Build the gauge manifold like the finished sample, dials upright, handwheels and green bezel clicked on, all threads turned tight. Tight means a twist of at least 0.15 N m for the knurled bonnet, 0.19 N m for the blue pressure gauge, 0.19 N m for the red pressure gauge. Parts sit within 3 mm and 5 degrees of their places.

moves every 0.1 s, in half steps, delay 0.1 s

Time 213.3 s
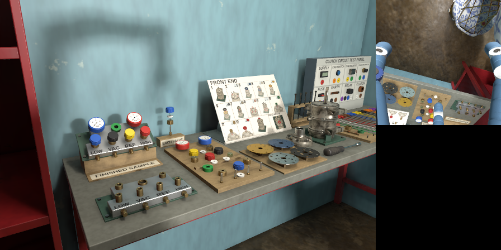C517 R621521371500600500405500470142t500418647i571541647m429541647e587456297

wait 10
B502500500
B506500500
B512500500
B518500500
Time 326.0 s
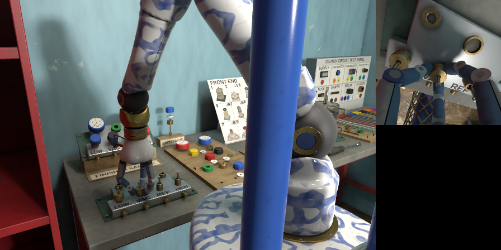C517 R469595414500600500596501529020t500482646i517508646m486509645e505469378

R503498503500584500500
R503498503501566498500i473492484m519480485
R503498503501552498500i472494484m517478485
R503498503500538500500i472496485m517476485
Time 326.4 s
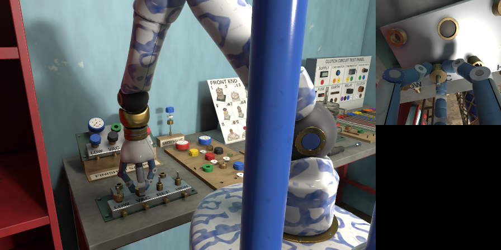C517 R468595414500600500594500467020t500481646i518504645m489513645e502471373

R502498501500526500500i474499486m517475483
R502498499501518498500i474500486m516473483
R502498499501514498500i474502487m516471483
R502498499500512500500
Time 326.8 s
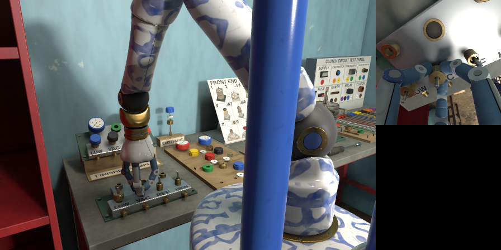C517 R469595415500600500585500447019t500481646i516502644m488514645e500471372

R501498498502510501500t501521489i473503487m515470483
hold
R500498500500506500500t501522488i473505487m514468482
hold
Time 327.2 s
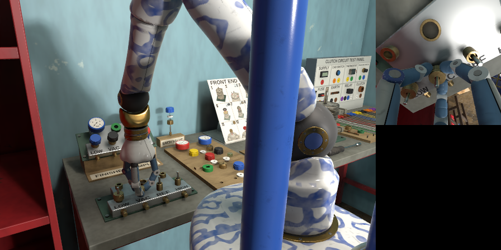C517 R469595415500600500581501442019t500481646i516502644m488514645e500471371

Rt501522488i472507487
R501498498
hold
Rt501517492i478503491m513475487
Rt500506498i493500498m505493497
Rt500499500i501500500m499500500
Rt500499500i501501500m498500500
Rt500498499i500502499m497500500
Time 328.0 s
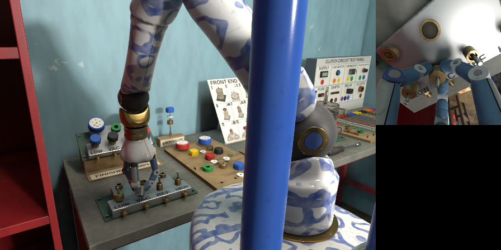C517 R469595415499600500580500440023t500480647i518502645m488516646e500471371

Rt500498499i501503499m497500500
Rt500495499i504506500m494501500
Rt500494500i506509501m492500501
Ri505508502m493499501
Rm495498501
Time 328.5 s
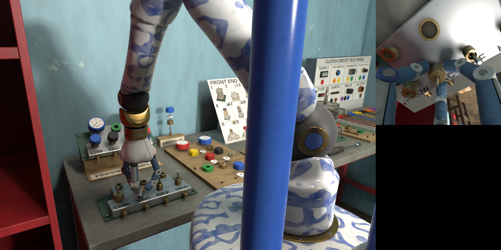C517 R469595414500600500580500440033t500475646i521508645m482516646e500471371

R500498500i501503501
R502488501
R501474502500496500500
R509458506500478500500
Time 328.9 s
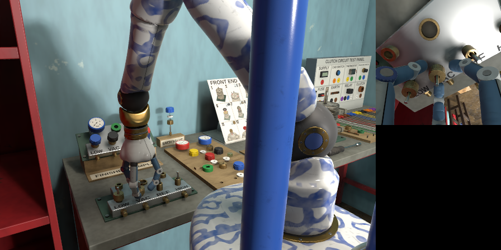C517 R469594414500600500580500440039t500472646i524513646m477514647e501471370

R519446515501456498500m499500500
R539444531499434498500
R558450547498420499500
R572464557498414499500
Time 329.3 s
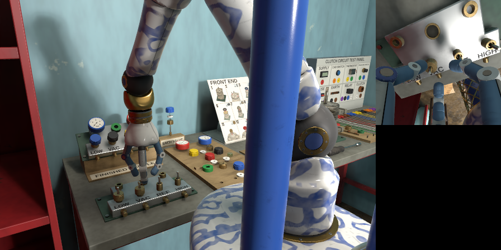C517 R473583418500600500594500467039t500472646i524513647m477514647e510465372

R578480558501414498500
R577494560501412498500
R577500560498412499500
R579506561498412499500
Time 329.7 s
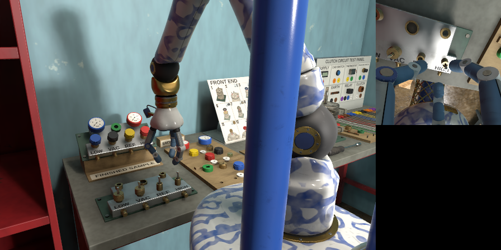C517 R489578431500600500595500531039t500472646i524513647m476514647e521461380

R579512561501412498500
R577516560501412498500
R575520560500410500500
R577524560498410499500
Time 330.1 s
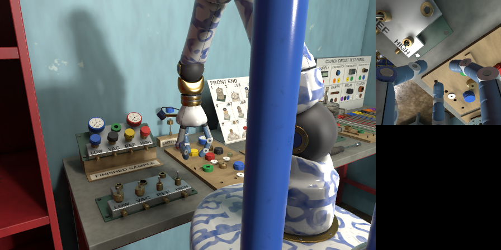C517 R506580444500600500556500583039t500472646i524513647m476514647e526462389

R575526560498412499500
R572528557500412500500
R566528549500414500500
R552524539500426500500
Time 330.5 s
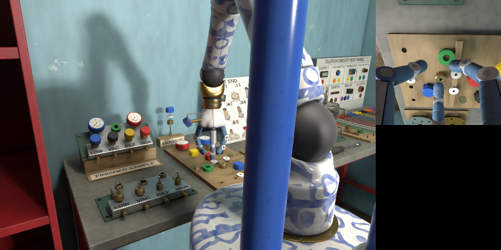C517 R522586457500600499493501600039t500472646i524513647m476514647e531466402

R538520529502444501500
R521512516502468501500
hold
hold
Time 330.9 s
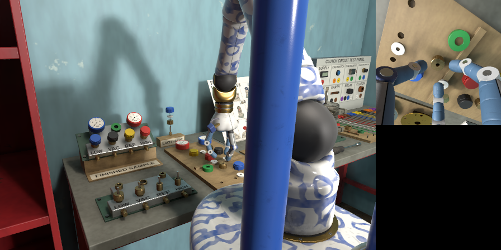C517 R531590464500600500453500588039t500472646i524513647m476514647e537469409

hold
R502522499500506500500
R503544497500510500500
R501544498500508500500
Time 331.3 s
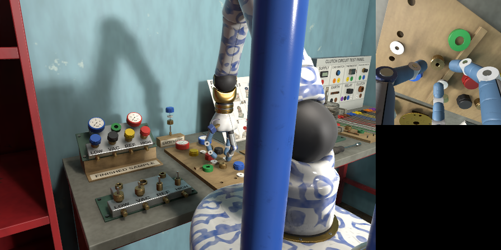C517 R531592464500600500454500589039t500472646i524513647m476514647e536469410

R501530498
R501514498
R500504500
hold
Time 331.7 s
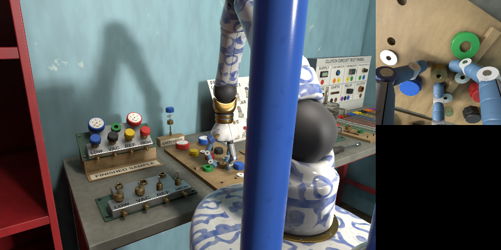C517 R531599463500600500457500590039t500472646i524513647m476514647e535472414

hold
Rt500502500i498499500m503498500
Rt500504500i496498500m505497500
Rt500504500i496498500
Rt500504500i496498500m505497500
Rt500504500i496498500m505497500
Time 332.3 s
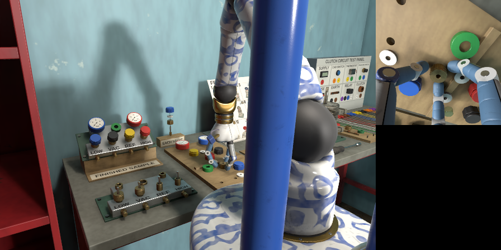C517 R531599463500600500457500590032t500476646i521512647m480512647e535473414

Rt500504500i496498500m505497500
Rt500504500i496498500m505497500
Rt500499500i499500500m501499499
Rt500505497i492496496m508495495
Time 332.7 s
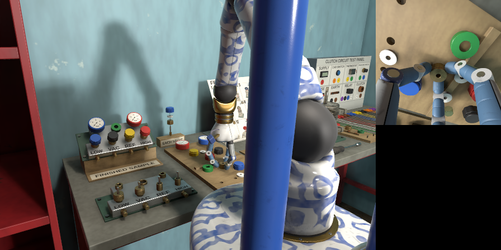C517 R531599463500600500457500590024t500479647i518510647m484509648e535472414

Rt500511495i485492492m515491491
Rt500515493i481489489m519489489
R500494500
R498488499500496500500
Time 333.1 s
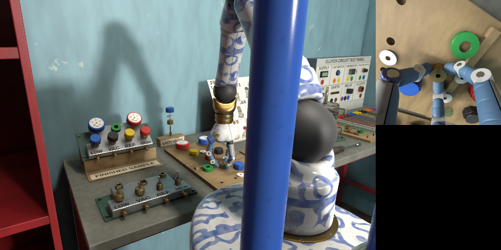C517 R531599463500600500457500590021t500480646i516509646m486508646e535473414

R495480497500474500500
R490474491500446500500
R477474479498420499500e509482475
R463474469498402499500e505480472
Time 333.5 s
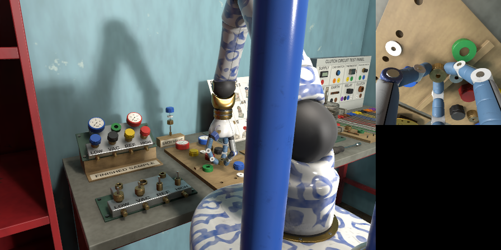C517 R530595462500600500433500575021t500480646i516509646m486508646e537470411

R454476463500394500500e508480471
R455478461499392502500
R455480461498394501500
R452480462498394499500
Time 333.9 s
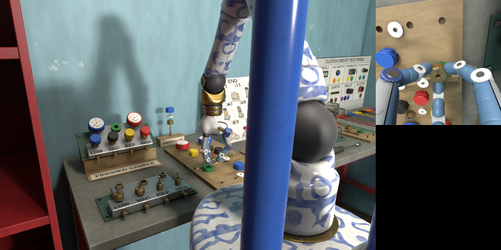C517 R520590454500600500400500504021t500480646i516509646m486508646e539466405

R452482462500394500500
R453482460499394502500
R453484460498394501500
R453486460498394499500
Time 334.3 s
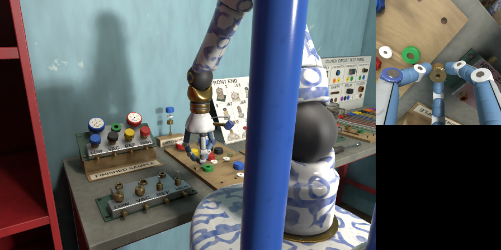C517 R510586445500600500427500431021t500480646i516509646m486508646e540463401

R451486460500392500500
R451486460499394502500
R451488460498394501500
R453490460498394501500
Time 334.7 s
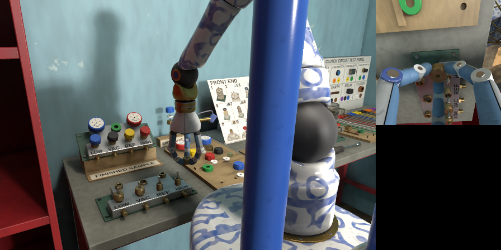C517 R499583436500600501500501400021t500480646i516509646m486508646e541462398

R451492460499392502500e494500498
R451494458499392502500
R453498458498392499500e504512524
R458500464498398499500e520524549
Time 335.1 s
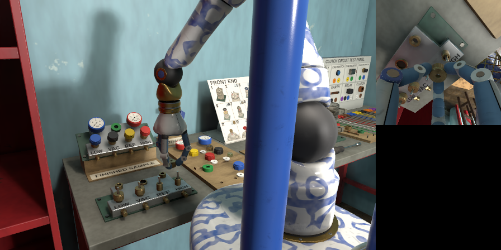C517 R489581427500600500573500431021t500480646i516509646m486508646e540462399

R466502472499412502500e535536571
R474502481499434504500e542546584
R484500490499462502500e530536558
Rm516490490
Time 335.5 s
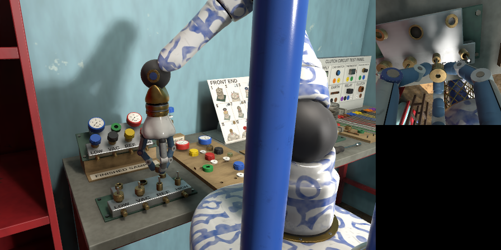C517 R482582422500600500599500484021t500480646i516509646m486508646e546470413

hold
hold
hold
hold
